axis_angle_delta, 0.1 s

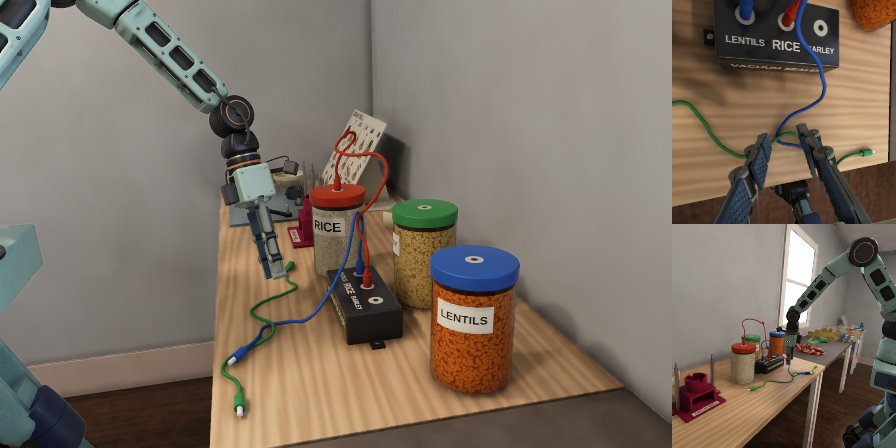R 508 77 111, 16 -32 -93, 23 -91 35, 38. Base. Camera 456 -828 487, 18 93 -32, 98 -20 -4

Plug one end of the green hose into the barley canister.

position: -2.3 -2.6 -0.6; rotation: 0.06 0.80 0.60 13.2
base: 0.0 0.0 0.0
